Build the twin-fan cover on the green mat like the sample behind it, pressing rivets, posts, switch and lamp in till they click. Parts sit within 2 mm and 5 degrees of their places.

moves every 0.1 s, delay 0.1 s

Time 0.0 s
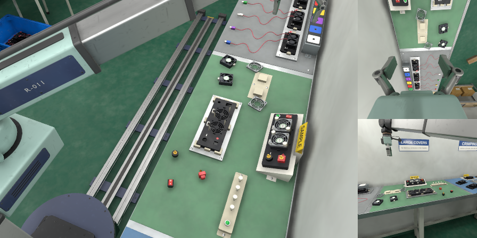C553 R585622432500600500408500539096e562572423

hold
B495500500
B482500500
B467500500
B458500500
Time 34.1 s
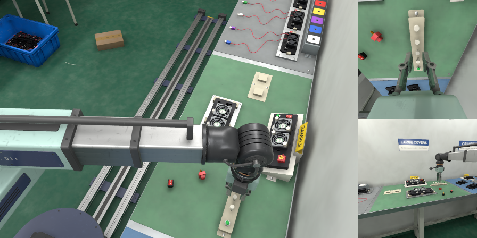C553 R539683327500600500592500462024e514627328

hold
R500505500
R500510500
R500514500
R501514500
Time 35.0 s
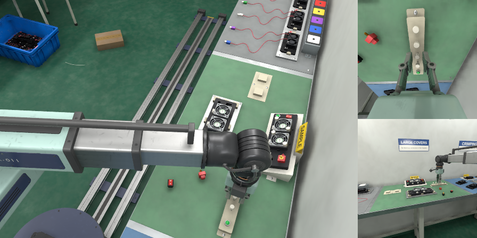C553 R539688327500600500592500462024e514631328

R500501500500500500476
hold
hold
hold
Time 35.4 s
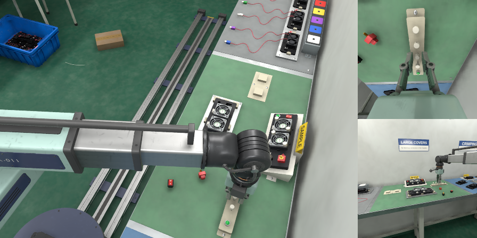C553 R539689327500600500592500462013e514631328

hold
hold
R500492500
R499484501
R499474510
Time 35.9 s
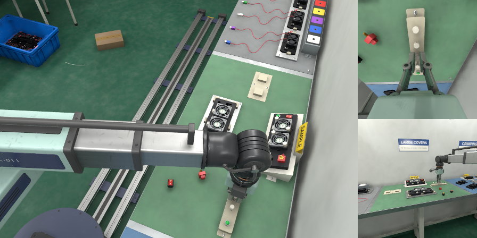C553 R539688327500600500592500462010e514631328

R498468521
R497472540
R496481556
R495489569501500500500
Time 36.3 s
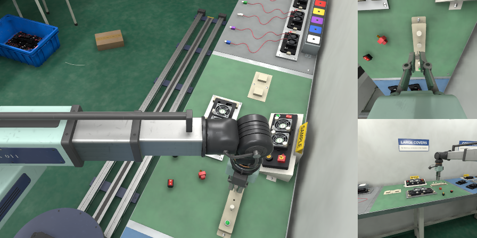C553 R539680332500600500592500462010e514623333

R495494576
R494495579
R494496581
R494496582
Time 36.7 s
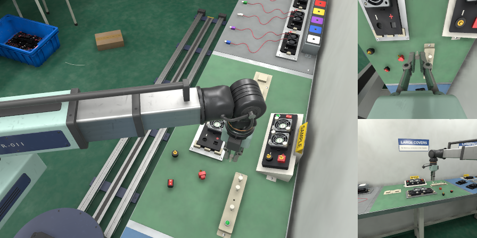C553 R538677355500600500592500462010e513621352

R494496582502500500500
R494496581
R494496580
R494498574
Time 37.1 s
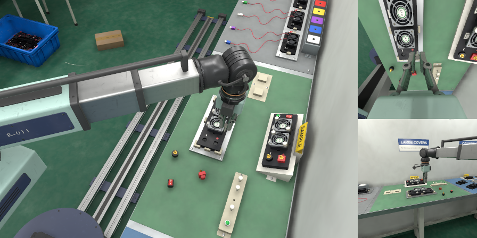C553 R537676381500600501592500462010e513620374

R495499565
R496503549
R497507535
R498507520
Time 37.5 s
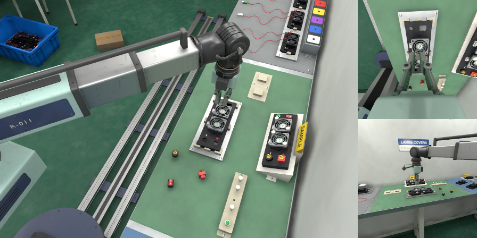C553 R536675402500600501592500462010e513619392

hold
hold
hold
hold
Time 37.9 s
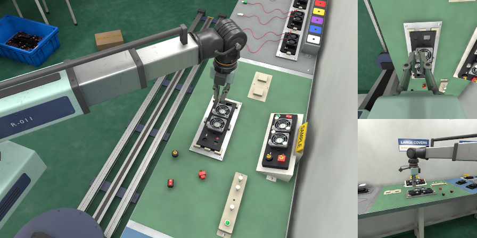C553 R536677407500600502592500462010e512621396

R500502500
R500504500
R500507500500500499500
R500510500
R500512500
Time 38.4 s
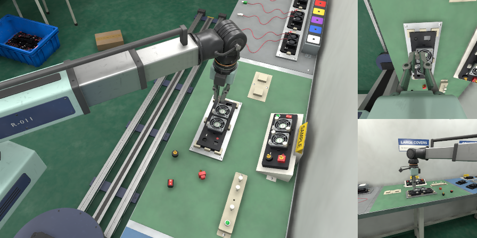C553 R536678407500600502592500462010e512622396

R500512500
R500512500
R500512500
R500513500
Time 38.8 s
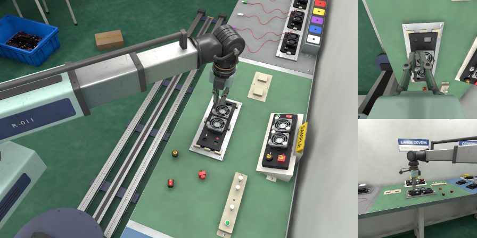C553 R536682407501600502592500462010e512625396

R500513500
R500513500
R500513500
hold
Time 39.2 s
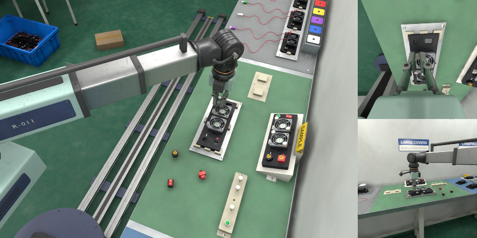C553 R536685407501600502592500462010e512628396

R500513500
hold
hold
R500506500
R500501500500500500500
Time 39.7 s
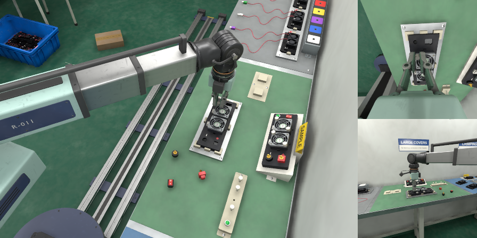C553 R535685407502600502592499462010e512628396

R500500500
R500500500500500500510
R500500500500500500506
hold
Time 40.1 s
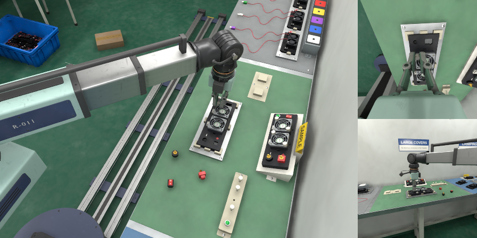C553 R535685407502600502592499462010e511628396

hold
hold
hold
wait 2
R500493499
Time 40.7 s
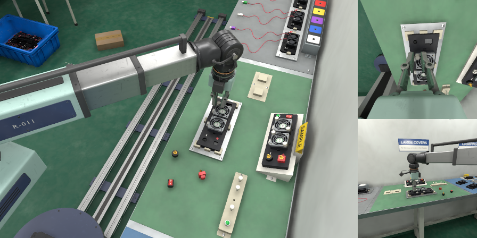C553 R536685407502600502592499462017e511628396

R501487496500500500507
R503485482
R506487466
R509492449
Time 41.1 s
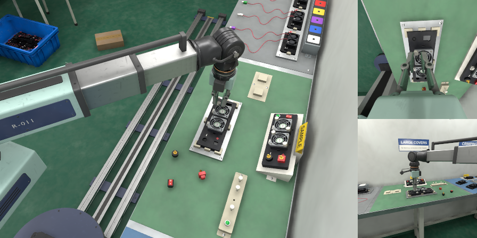C553 R536682405502600502592499462017e512625395

R510496438
R511499430499500501500
R512501426
R513502424
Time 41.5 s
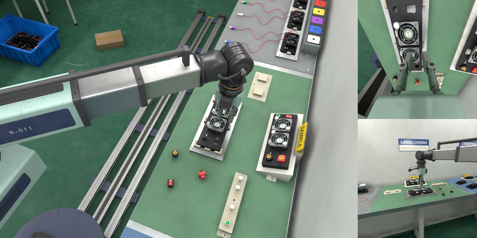C553 R539680385501600502592500462024e513624380

R513502423
R512502425499500500500
R512502429
R510503436498500501500
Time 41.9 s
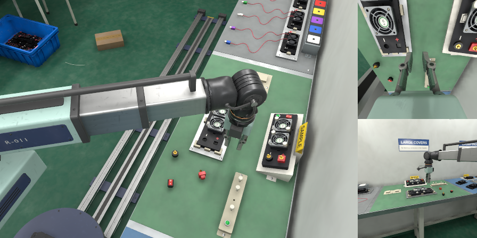C553 R542681364501600502592500462024e516624359

R509505444
R507507457
R505508469
R503507482
